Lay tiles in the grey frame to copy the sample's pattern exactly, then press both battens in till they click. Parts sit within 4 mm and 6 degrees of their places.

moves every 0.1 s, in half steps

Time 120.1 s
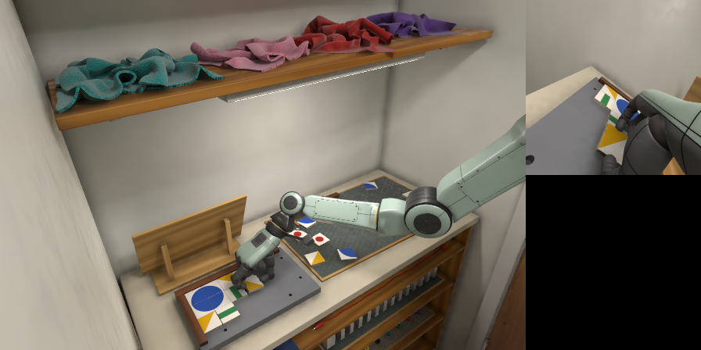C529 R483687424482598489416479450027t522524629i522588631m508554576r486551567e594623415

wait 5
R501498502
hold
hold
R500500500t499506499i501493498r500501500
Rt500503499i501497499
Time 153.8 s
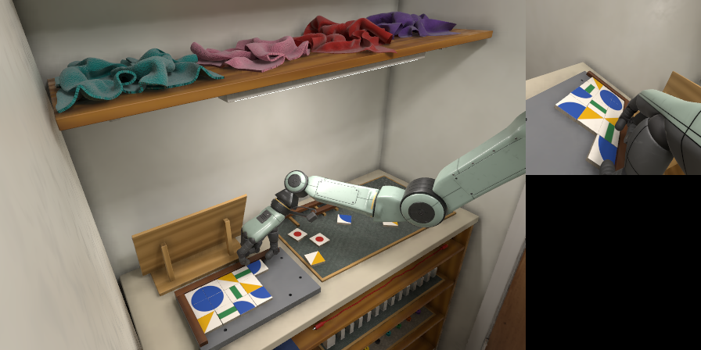C529 R489679442483598491415481452034t520520634i521593636m508552588r486549578e596622422

R588496522507510489500
R600496525505514488500m500500501r500500501
R604498526505514488500
R604502526507514486500
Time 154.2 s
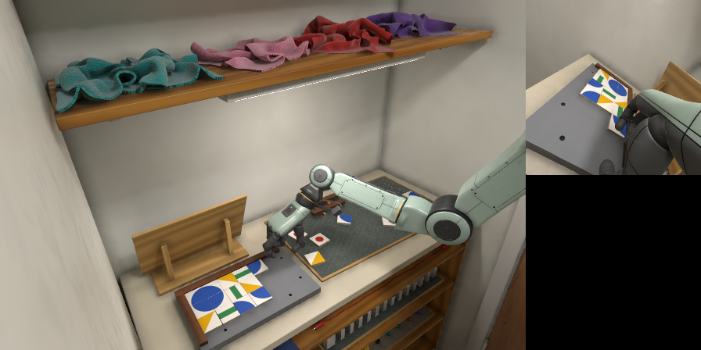C529 R510677447490599496409489460034t521520634i521593636m508552589r486548579e611632416

R602508526505514485500
R593518526504512486500
R565528518502508490500
R538532510501504492500
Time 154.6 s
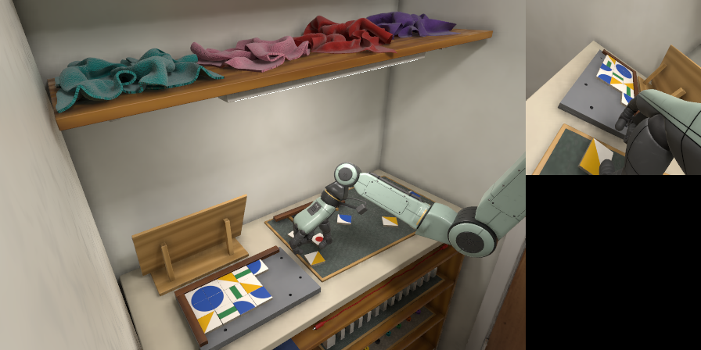C529 R530681451498600500405498468034t521520634i521593636m508552590r486548580e623638411

R517522504
hold
hold
hold
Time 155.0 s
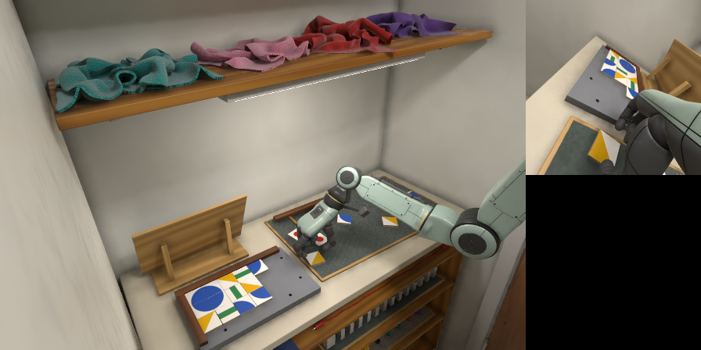C529 R532684452500600500405500468034t521520634i521593636m508552590r486548580e624638411

R500518500
R500538500
R500536500
R500524500
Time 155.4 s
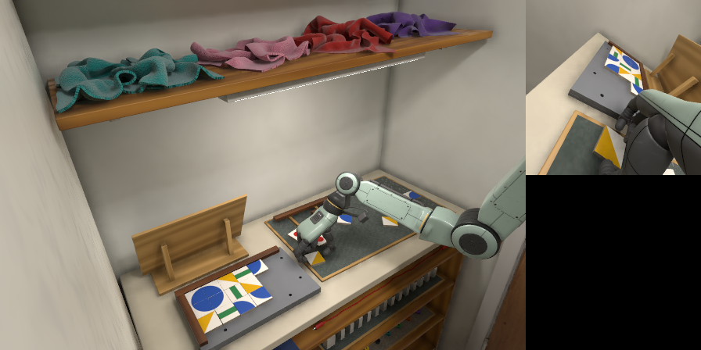C529 R532689452500600500405500468034t521520634i521593636m508552590r486548580e624638411

R502512499
hold
R502508499
hold
Rt500501497i500498497
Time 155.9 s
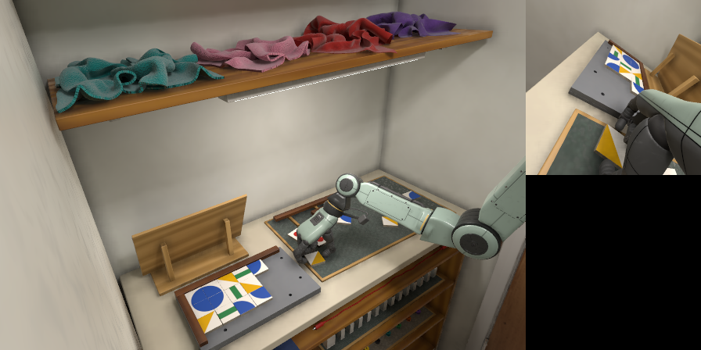C529 R532690452500600500405500468034t521520634i521593635m508552590r486548580e624638411

R502512499t501505495i501495495
R502514499t502508496i502491496
R502514499t501510497i501490498
R502514499t500500502i500499501m500500499
